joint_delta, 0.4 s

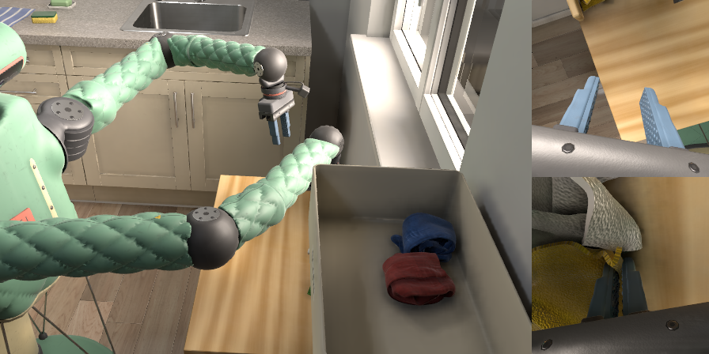R joints 91 -19 -95 61 -91 84 155, 722 457 16, 7 1 -100, -97 -25 -7, 6. L joints 67 92 -52 124 95 -90 17, 564 542 167, 20 -5 -98, -27 -96 0, 43. Torso joints 463. Camera 897 -750 933, -23 79 -56, 96 29 3

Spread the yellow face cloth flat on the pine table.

R497499501491501498492501 L500499500499500499500500
